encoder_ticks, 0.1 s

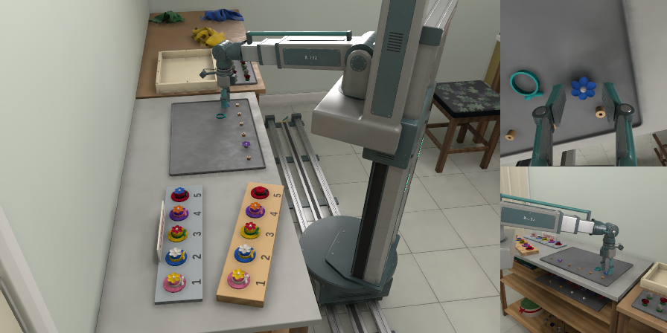R joints 2 80 60 60 0 -80 -20, 621 -23 37, 0 0 -100, 30 -95 0, 45. Torso joints 656. Base. Camera -261 1426 944, 38 -71 -59, -89 -46 0
2074,2957,60,60,2047,1138,1821,45,656,0,0,2048

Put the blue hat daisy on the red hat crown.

2074,2950,61,61,2047,1146,1821,45,656,0,0,2048
